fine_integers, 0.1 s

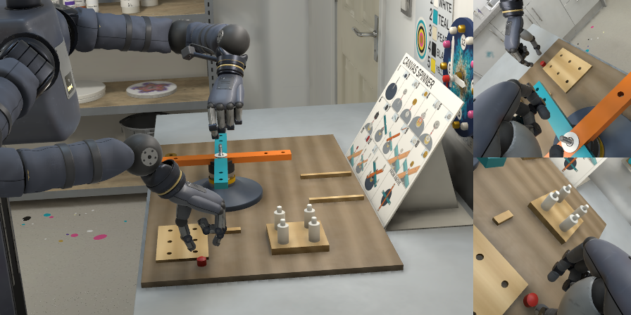R 397 -374 910, 0 0 -100, 96 27 0, 19, tips 15 23 124, 15 70 125, 6 44 75, -10 40 67, -22 39 59. L 444 -57 1002, -3 -3 -100, 24 97 -4, 21, tips 17 -22 106, 17 -72 108, 6 -44 72, -10 -41 63, -22 -40 57. Base. Camera 409 -1687 1569, 4 93 -35, 100 -6 -4
39744,-37432,91030,18897,25045,18,1871,1507,2329,12406,1536,7033,12547,627,4367,7466,-968,4037,6650,-2166,3920,5916,44355,-5730,100188,-3830,-30937,527,2077,1678,-2191,10643,1665,-7183,10759,636,-4352,7227,-987,-4148,6259,-2205,-4049,5664,0,0,0

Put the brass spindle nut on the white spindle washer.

39753,-37417,91044,18897,25045,20,1872,1490,2273,12449,1505,7010,12574,546,4370,7425,-970,4042,6678,-2151,3920,5919,44385,-5648,100778,-3814,-30923,536,2081,1673,-2208,10642,1658,-7228,10795,635,-4355,7359,-988,-4151,6369,-2203,-4050,5813,-3,0,3
